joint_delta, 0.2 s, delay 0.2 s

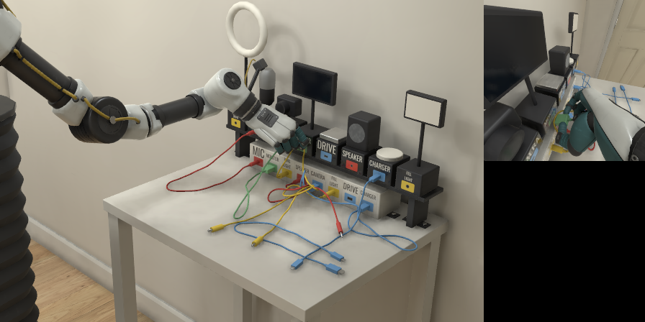R joints 34 19 55 -27 -61 111, 604 -523 110, 56 -10 -82, -15 -99 1, 8, tips 17 31 108, 18 62 109, 6 45 62, -10 43 56, -22 42 51. Torso joints 422. Base. Camera -818 -1371 809, 75 52 -41, 58 -82 1

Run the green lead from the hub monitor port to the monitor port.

R520497462490519509492t504527483i506473480m500499501r500500500l500500500 B500500500
